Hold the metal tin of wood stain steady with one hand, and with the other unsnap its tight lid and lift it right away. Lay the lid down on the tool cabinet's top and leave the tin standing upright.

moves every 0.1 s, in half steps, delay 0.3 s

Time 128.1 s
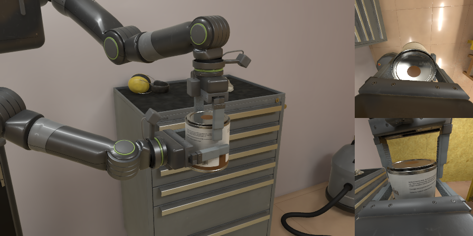C520 R521577421589500546546500411110e402555410 L517571419501600500528500404102e462527469

hold
hold
R493494501
hold
hold
hold
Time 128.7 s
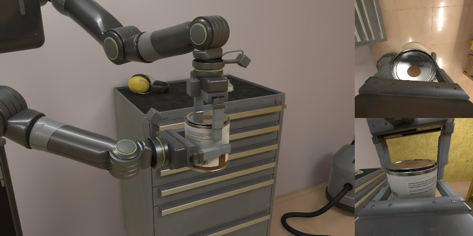C520 R521577421589500546546499411106e403554410 L517571419501600500528500404102e462527469

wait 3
R493494501
hold
hold
L497494503
R493494501 L497504503500500500510
hold
R493488501501498498500
hold
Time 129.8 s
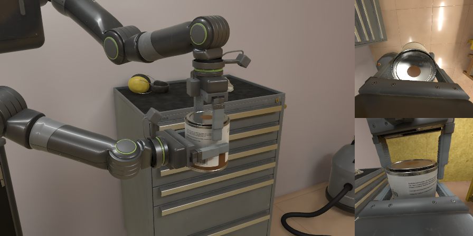C520 R521577421589500546546500411099e403554410 L517571419500600500528500404102e462527469

hold
hold
L492498503
L492490503
L494480504
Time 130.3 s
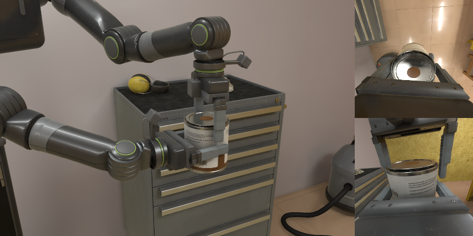C520 R521577421589500547547500411099e402554409 L517571419500600500528500404110e463526469

L495470502
L495466502
L495468502
L495474502
R495492502 L495486502
